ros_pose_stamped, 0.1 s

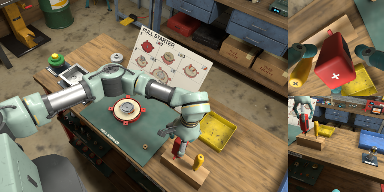R 315 -411 311, 79 60 -12, 52 -76 -38, 142, tips 0 -82 147, 71 41 147, -71 41 147. L 567 32 203, -1 0 -100, -36 93 0, 62, tips 0 39 146, 34 -19 147, -34 -19 147. Base. Camera 251 -227 950, 31 54 -78, 88 -47 3
right_pose: {position: {x: 0.3147, y: -0.4106, z: 0.3112}, orientation: {x: -0.743, y: -0.094, z: -0.574, w: 0.330}}
right_gripper: {position: 0.1421}
right_thumb: {thumb_x: 0.0000, thumb_y: -0.0818, thumb_z: 0.1467}
right_index: {index_x: 0.0707, index_y: 0.0408, index_z: 0.1467}
right_middle: {middle_x: -0.0707, middle_y: 0.0408, middle_z: 0.1467}
left_pose: {position: {x: 0.5675, y: 0.0324, z: 0.2034}, orientation: {x: 0.182, y: -0.983, z: 0.001, w: 0.003}}
left_gripper: {position: 0.0618}
left_thumb: {thumb_x: 0.0000, thumb_y: 0.0388, thumb_z: 0.1462}
left_index: {index_x: 0.0338, index_y: -0.0195, index_z: 0.1466}
left_middle: {middle_x: -0.0337, middle_y: -0.0194, middle_z: 0.1467}
base: {forward: 0.0000, left: 0.0000, turn_left: 0.000}

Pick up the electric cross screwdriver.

right_pose: {position: {x: 0.3142, y: -0.4106, z: 0.3113}, orientation: {x: -0.743, y: -0.095, z: -0.574, w: 0.330}}
left_pose: {position: {x: 0.5670, y: 0.0322, z: 0.1630}, orientation: {x: 0.182, y: -0.983, z: 0.001, w: 0.002}}
left_gripper: {position: 0.0623}
left_thumb: {thumb_x: 0.0000, thumb_y: 0.0390, thumb_z: 0.1462}
left_index: {index_x: 0.0338, index_y: -0.0195, index_z: 0.1463}
left_middle: {middle_x: -0.0341, middle_y: -0.0195, middle_z: 0.1465}
base: {forward: 0.0000, left: 0.0001, turn_left: 0.000}
